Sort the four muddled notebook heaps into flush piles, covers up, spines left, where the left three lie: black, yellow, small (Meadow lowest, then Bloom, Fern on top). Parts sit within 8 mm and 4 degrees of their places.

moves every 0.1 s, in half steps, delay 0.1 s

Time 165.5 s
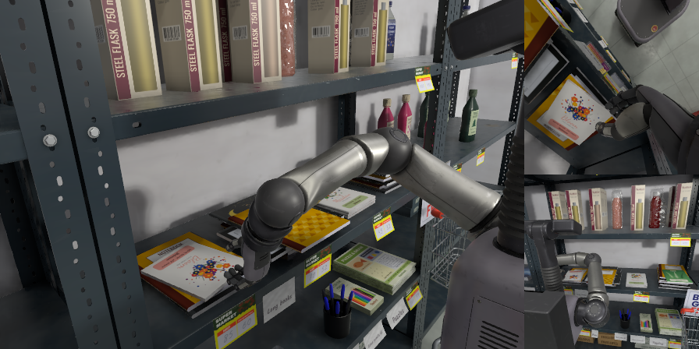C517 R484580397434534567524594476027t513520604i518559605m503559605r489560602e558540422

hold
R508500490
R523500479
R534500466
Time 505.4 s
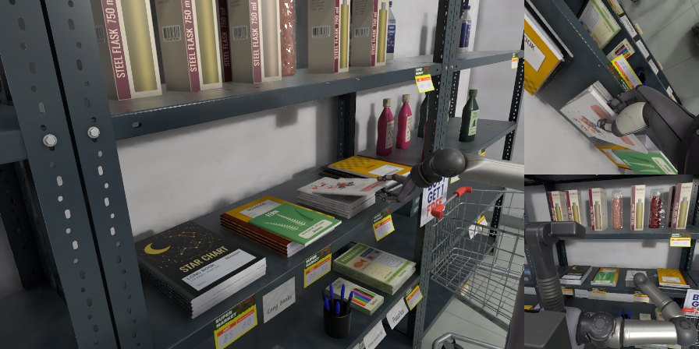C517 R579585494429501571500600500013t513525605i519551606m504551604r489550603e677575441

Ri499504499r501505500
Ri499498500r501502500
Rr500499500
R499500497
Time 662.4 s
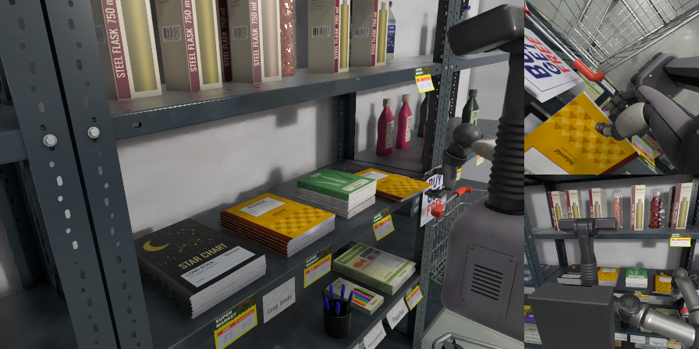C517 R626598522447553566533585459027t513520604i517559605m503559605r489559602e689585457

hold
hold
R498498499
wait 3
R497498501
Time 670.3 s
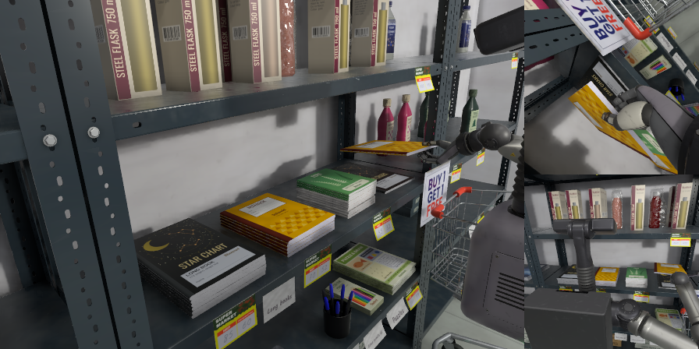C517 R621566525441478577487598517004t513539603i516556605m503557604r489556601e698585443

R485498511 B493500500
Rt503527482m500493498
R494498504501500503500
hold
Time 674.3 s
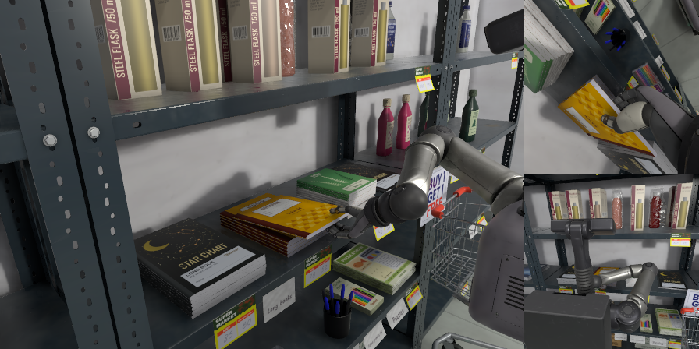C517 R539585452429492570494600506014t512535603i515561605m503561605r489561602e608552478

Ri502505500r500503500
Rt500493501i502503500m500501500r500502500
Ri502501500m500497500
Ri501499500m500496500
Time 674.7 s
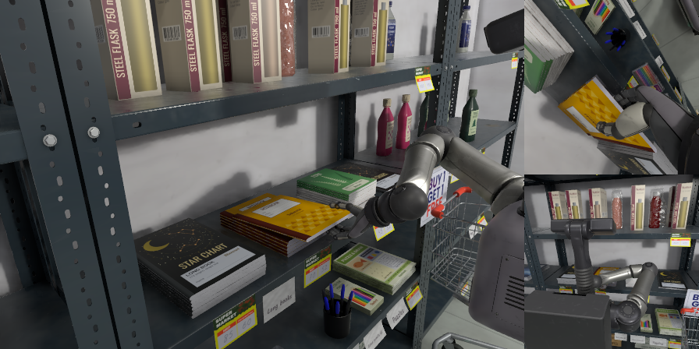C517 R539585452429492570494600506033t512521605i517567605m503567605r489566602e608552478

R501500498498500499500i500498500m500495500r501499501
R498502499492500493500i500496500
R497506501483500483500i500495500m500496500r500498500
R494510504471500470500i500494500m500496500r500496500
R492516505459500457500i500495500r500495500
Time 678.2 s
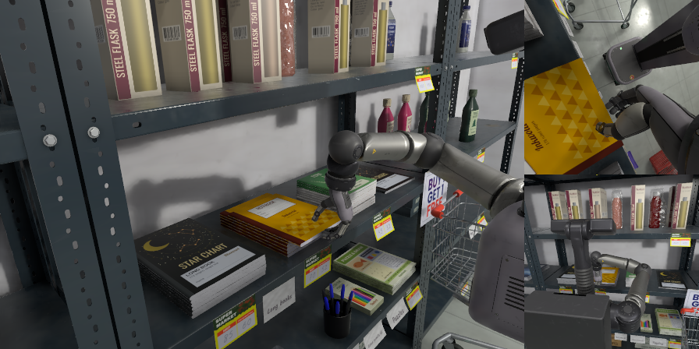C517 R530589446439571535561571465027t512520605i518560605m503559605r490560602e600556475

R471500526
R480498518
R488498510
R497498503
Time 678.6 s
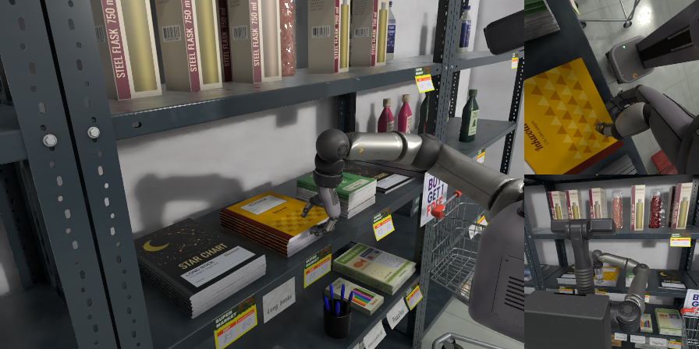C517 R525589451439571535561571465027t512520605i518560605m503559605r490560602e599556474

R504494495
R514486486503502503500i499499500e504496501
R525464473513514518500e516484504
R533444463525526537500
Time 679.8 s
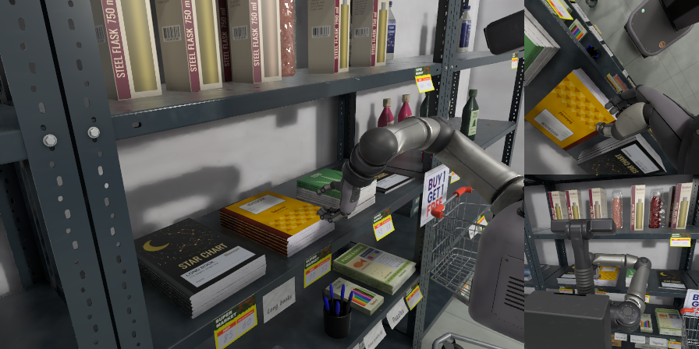C517 R532574444433534566524594476026t512520605i518559605m503559605r490560602e603545471

Re485528507
Re472554511
Re464570510
Re464572506
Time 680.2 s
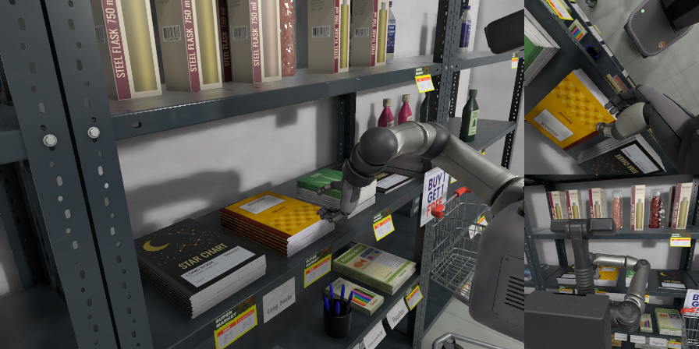C517 R532574444433534566524594476026t512520605i518559605m503559605r490560602e601549472

Re463572501
Re469558497
hold
hold
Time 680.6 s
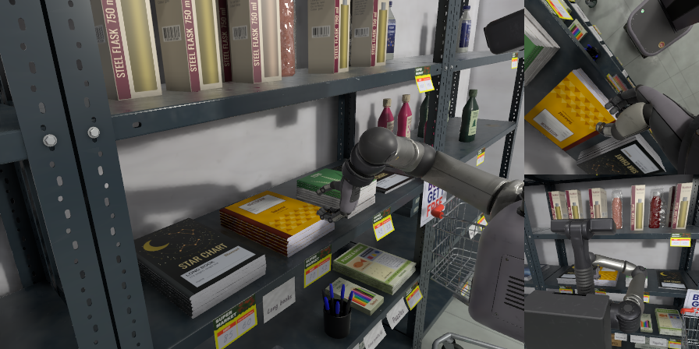C517 R532574444433534566524594476026t512520605i518559605m503559605r490560602e595561473

hold
hold
R500500496 B500499500
R497500490 B502497500
R496500483 B503494500
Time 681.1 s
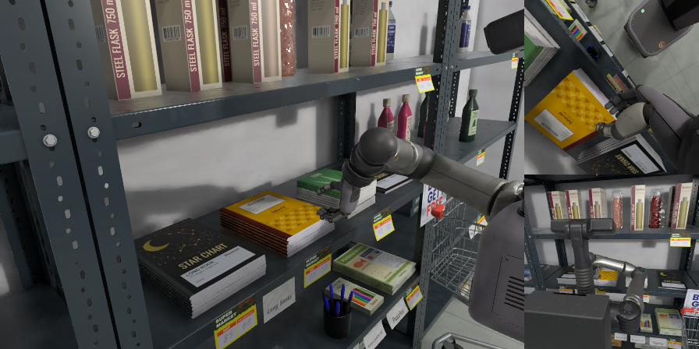C517 R532574444433534566524594476026t512520605i518559605m503559605r490560602e594562473

R493500478 B505491500
R493498474 B506489500
R492498469 B506488500
R489498466 B506487500
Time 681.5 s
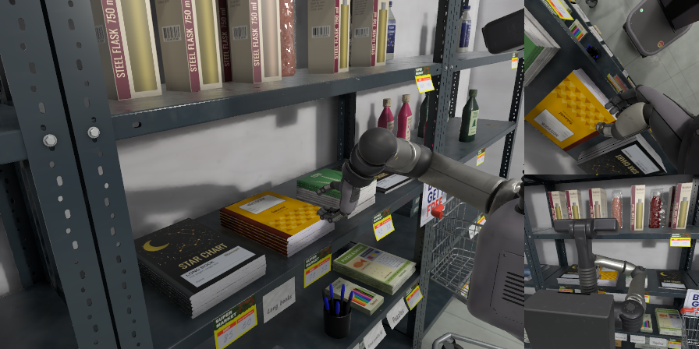C517 R532574445433534566524594476026t512520605i518559605m503559605r490560602e593562475

R490498464 B507487500
R491498467 B507488500
R492500471 B506490500
R493500474 B504492500
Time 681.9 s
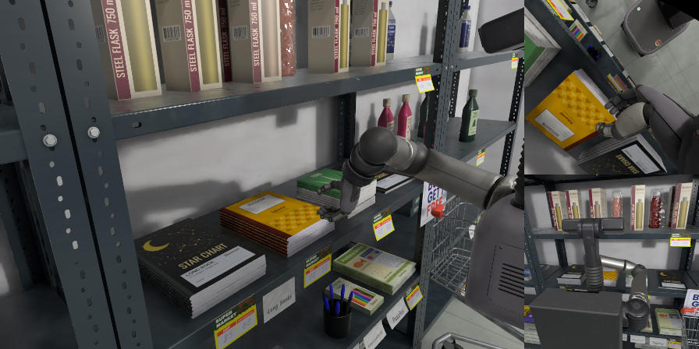C517 R532574445434534566524594476026t512520605i518559605m503559605r490560602e591560477

R495500479 B503494500
R497498486 B501496500
hold
hold
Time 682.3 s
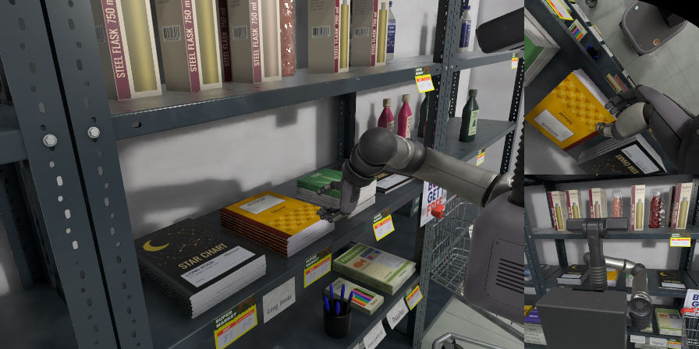C517 R532574444434534566524594476026t512520605i518559605m503559605r490560602e590560477

hold
hold
hold
R519500522505496493500e526484521
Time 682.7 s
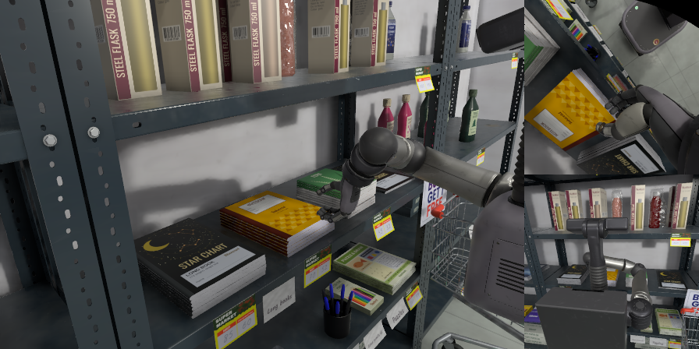C517 R532574444433534566524594476026t512520605i518559605m503559605r490560602e590559477

R539500549508492484500e556464538
R562500579513486477500e590448555
R575498596515484471500e612440555
R587500610517480466500e635436551
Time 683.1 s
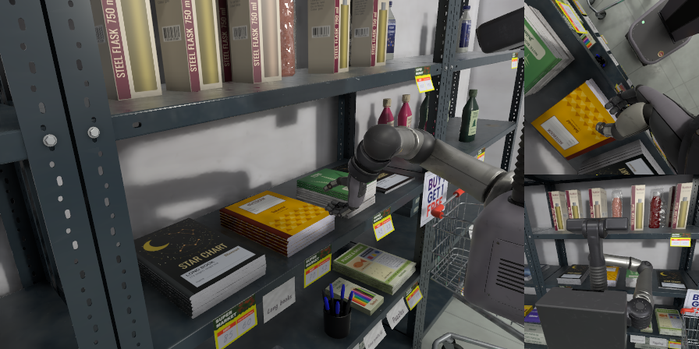C517 R538574453433537565534592483026t512520605i518559605m503559605r490560602e597555482

R594500619518478462500e654438540
R600500627521476461500e664446529
R604500633521474461500e668458514
R603500635521474461500e658484510
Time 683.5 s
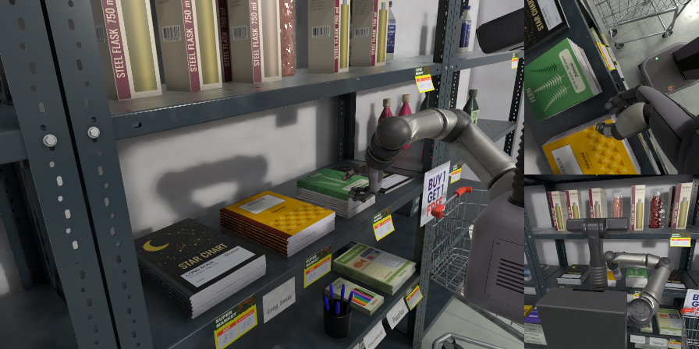C517 R555574474433544560554584499026t512520605i518559605m503559605r490560602e623544490

R601502634521472461500
R594502631520472463500
R586504628520472465500
R579506630521474467500
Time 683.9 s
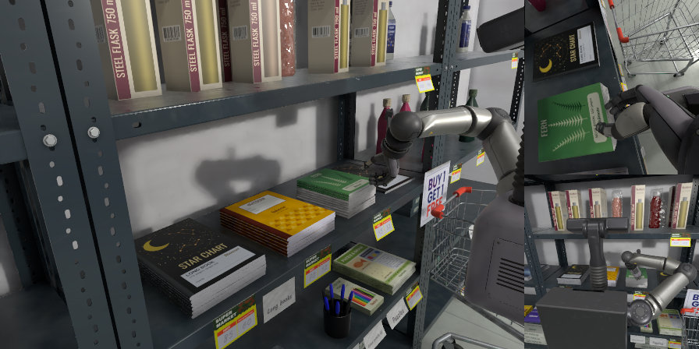C517 R572575496434552555570569519026t512520605i518559605m503559605r490560602e648545492

R574508634521474467500
R567512645523472468500
R563516658522470465500
R558520669523468466500
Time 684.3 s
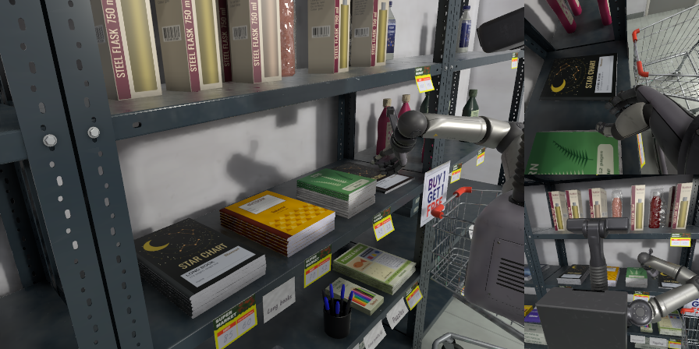C517 R585577520436558550577552538026t512520605i518559605m503559605r490560602e665555491

R556524675523466466500
R552526675523466466500
R548528674523468468500
R543530665521468472500
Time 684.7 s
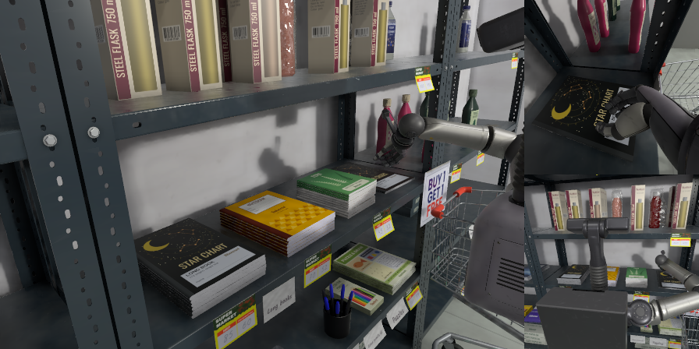C517 R595582549438565544575531559026t512520605i518559605m503559605r490560602e672563490

R538532655519470473500
R530532635517474477500
R524530614516478480500
R515528585511484487500e471506515
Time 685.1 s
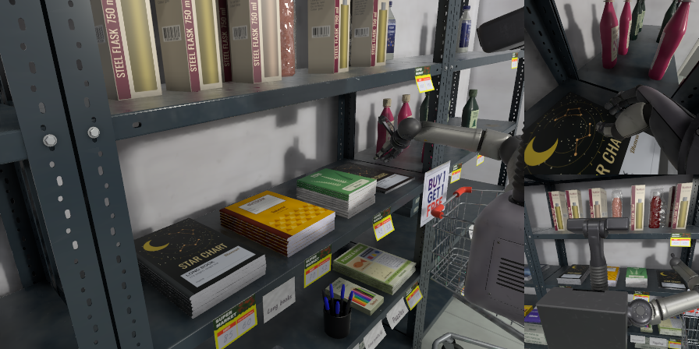C517 R602588574441571540567514573026t512520605i518559605m503559605r490560602e670564491

R511528557508490490500
R503532531
R500534513
R499530504
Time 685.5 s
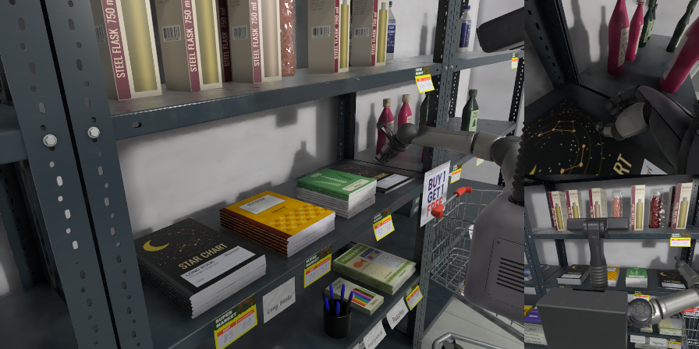C517 R604594584443572539563508578026t512520605i518559605m503559605r490560602e666565493

R498524499
R499514497
R499506497
hold
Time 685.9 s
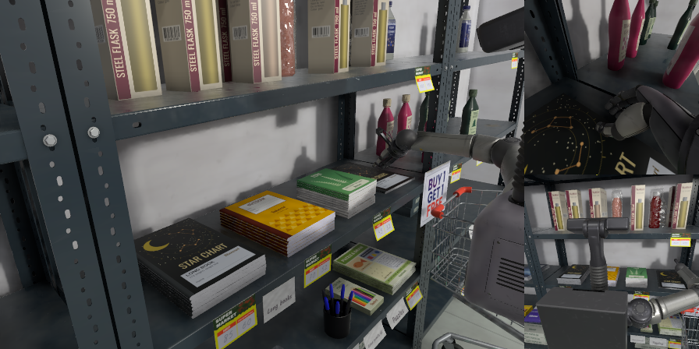C517 R604598584443572539563507578026t512520605i518559605m503559605r490560602e666566493

hold
R481498482
R461496466502498501500
R447496454
R447496452
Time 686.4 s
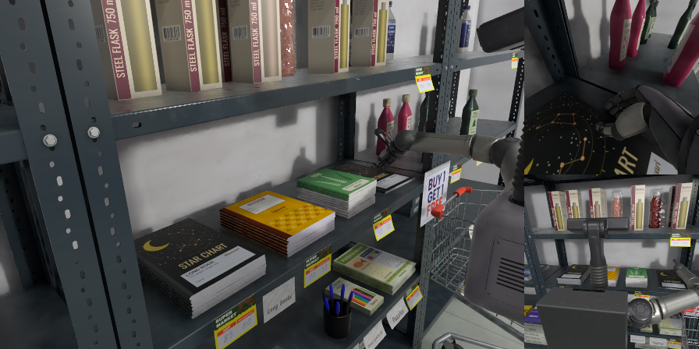C517 R602598582443572539562507578026t512520605i518559605m503559605r490560602e666566493

R461498466
R479496482r500498499
R494476493
R496458499r500497499
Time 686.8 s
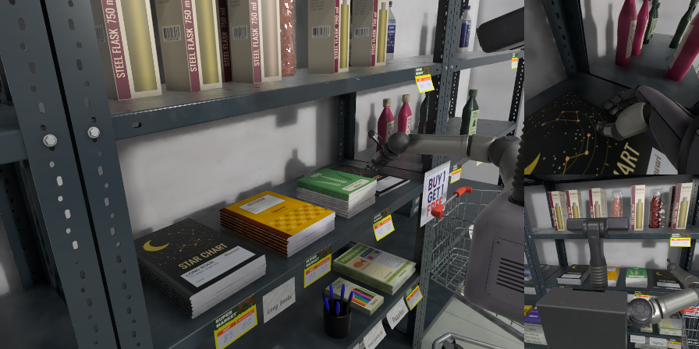C517 R595598577442572539562507578026t512520605i518559605m503559605r490561602e664565494

R474458505500496500500r500499500
R443474515500490500500
R398492528500482500500r500501501
R362498538500476500500
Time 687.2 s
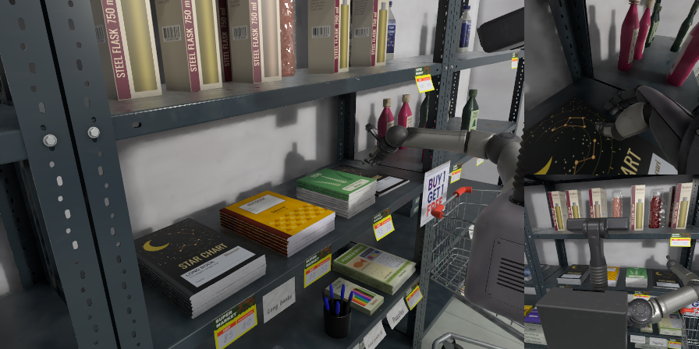C517 R592593577442572539561507579026t512520605i518559605m503559605r490559602e661563495

R346500541500474500500
R343498542500474500500
R365498535502476501500
R391498528502480501500
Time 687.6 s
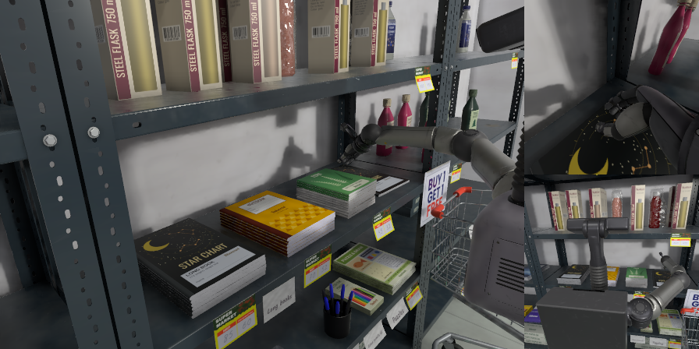C517 R567593585437572528548508587026t512520605i518559605m503559605r490560603e637561498

R430508516502488501500
R463518508502494501500
R487526501
R498528499
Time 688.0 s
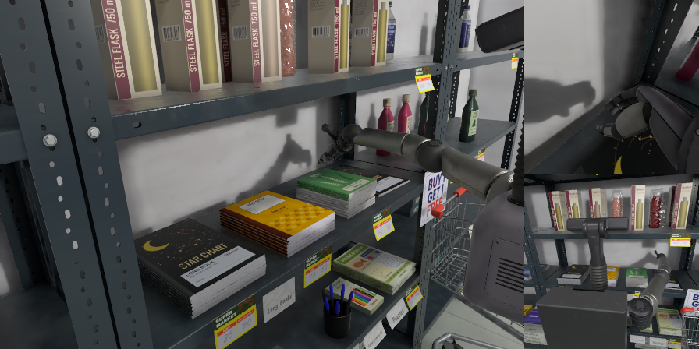C517 R552594589435572523540508591026t512520605i518559605m503559605r490560603e615567495

R507520492
R516510480
R531500463
R548498445e619470519
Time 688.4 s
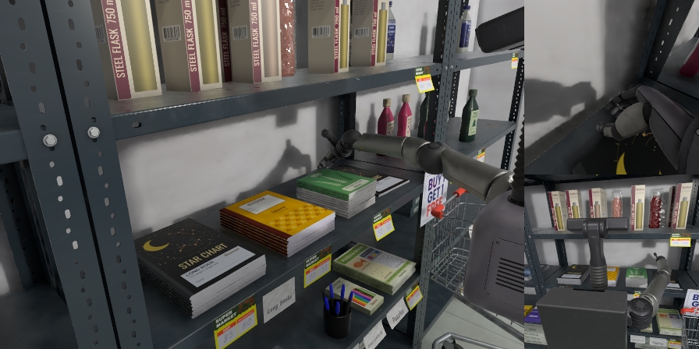C517 R552598588434572523540507591026t512520605i518559605m503559605r490560603e618567496

R560500431
R565500424
R556498429r500499499
R543498443
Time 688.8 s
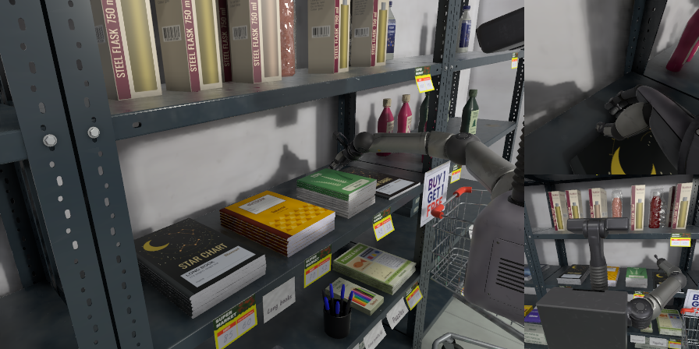C517 R561598578434572524540507591026t512520605i518559605m503559605r490560603e639562498

R525500462
R511500481
R503484493
R499462497
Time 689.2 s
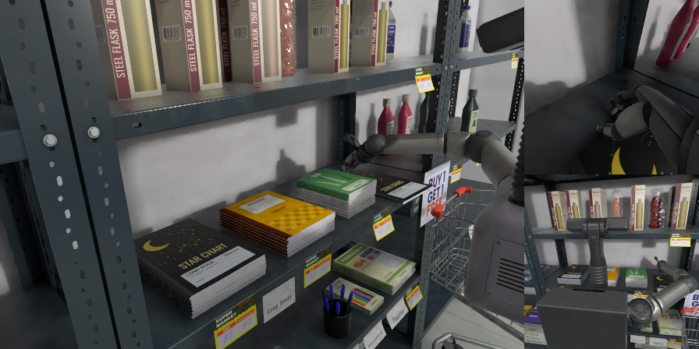C517 R567598571434572523540507591026t512520605i518559605m503559605r490559602e650562497

R513452488494510504500
R533462470486526510500
R569476441471550521500
R604486415456574531500
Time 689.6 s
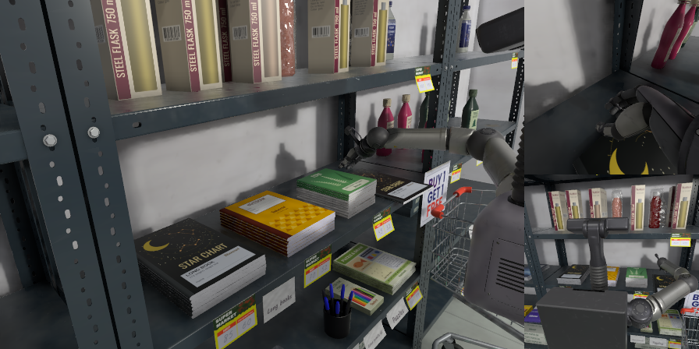C517 R569592569434571525545511589026t512520605i518559605m503559605r490559602e651560496

R629490395446592542500
R640492384442600547500
R643498381442600553500
R643502381443598555500
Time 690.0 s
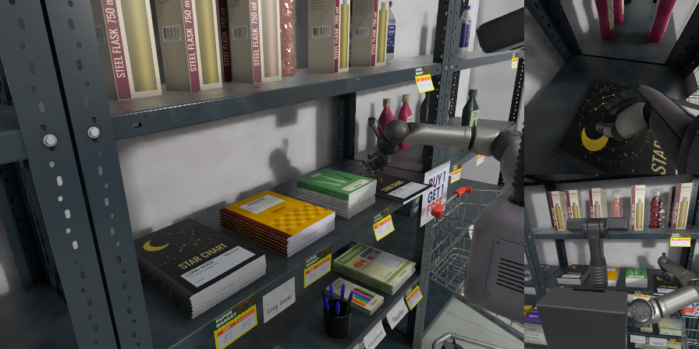C517 R585590556433566536571540559026t512520605i518559605m503559605r490559602e667562492

R643508381443596560500
R640512382444594564500
R625516395452582559500e589608416
R598520415463566548500e566596422
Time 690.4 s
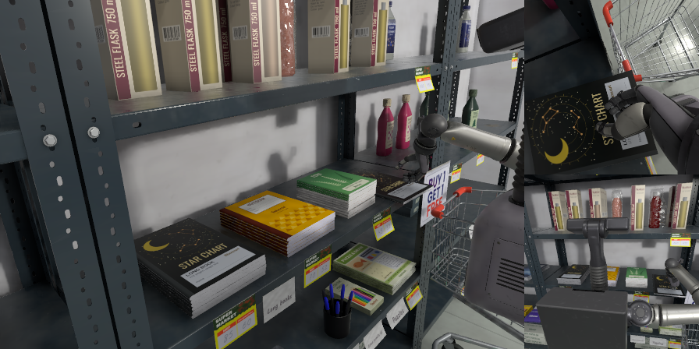C517 R613591534439556555562578490026t512520605i518559605m503559605r490559602e685576482

R563530445475542531500
R529542473487522517500
R510552491
R500556500
